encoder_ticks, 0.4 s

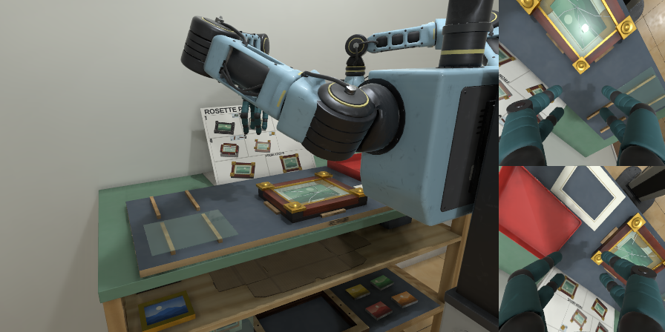R joints 132 34 -124 90 -56 84 91, 498 -177 239, 0 0 -100, -68 74 0, 54, tips 19 -35 131, 19 35 131, -19 35 131, -19 -35 131. L joints 120 32 -110 82 115 -91 6, 523 159 239, 0 1 -100, -77 64 0, 54, tips 19 35 131, 19 -35 131, -19 -35 131, -19 35 131. Torso joints 681. Base. Camera -309 548 416, 87 -38 -31, -41 -91 -2
3551,2434,634,3072,1411,3003,3085,54,19,-35,131,19,35,131,-19,35,131,-19,-35,131,3417,2408,792,2980,3360,1017,2113,54,19,35,131,19,-35,131,-19,-35,131,-19,35,131,681,0,0,2048

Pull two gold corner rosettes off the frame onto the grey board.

3479,2398,651,3090,1372,2938,2960,54,19,-35,131,19,35,131,-19,35,131,-19,-35,131,3355,2424,810,3028,3310,1052,1676,55,19,35,131,19,-36,131,-19,-36,131,-19,36,131,681,0,0,2048
